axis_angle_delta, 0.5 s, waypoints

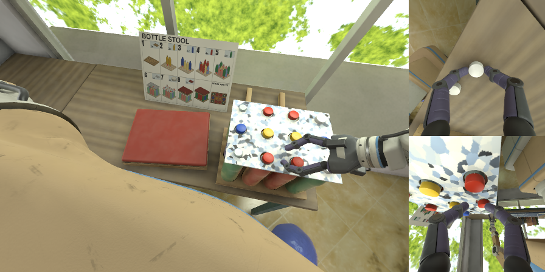R 334 -67 1055, -6 64 -77, -100 -9 0, 29, tips 0 -23 146, 0 23 147. L 30 728 816, 0 0 -100, 53 85 0, 27, tips 0 21 146, 0 -23 147. Base. Head 31 61. Camera 70 36 1479, 41 25 -88, 52 -86 0

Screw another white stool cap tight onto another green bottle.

right position: 0.0 0.0 0.0; gripper: 2.8; thumb: 0.0 0.0 0.0; index: 0.0 -0.1 0.0
left position: 0.2 -0.2 0.1; rotation: -0.18 -0.98 -0.08 0.5; gripper: 0.9; thumb: 0.0 -1.9 -0.8; index: 0.0 3.0 -1.3
base: 0.0 0.0 -0.1
head: -0.7 -0.1
